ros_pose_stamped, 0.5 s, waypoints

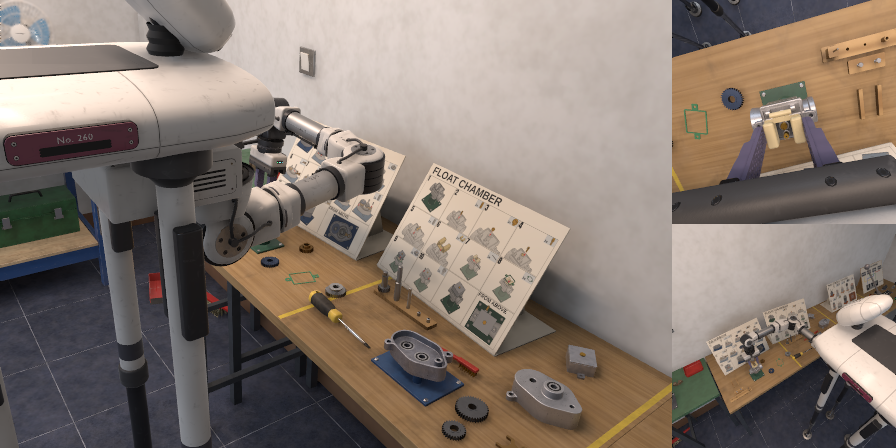R 570 403 144, -14 -1 -99, 1 100 -1, 44. Base. Camera -163 -848 753, 56 71 -43, 80 -60 6
pose: {position: {x: 0.5697, y: 0.4031, z: 0.1444}, orientation: {x: -0.003, y: -0.998, z: 0.004, w: 0.069}}
gripper: {position: 0.0442}
base: {forward: 0.0000, left: 0.0000, turn_left: 0.000}

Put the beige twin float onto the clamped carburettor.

pose: {position: {x: 0.5692, y: 0.4029, z: 0.1398}, orientation: {x: -0.003, y: -0.998, z: 0.004, w: 0.068}}
gripper: {position: 0.0403}
base: {forward: 0.0001, left: -0.0002, turn_left: -0.001}
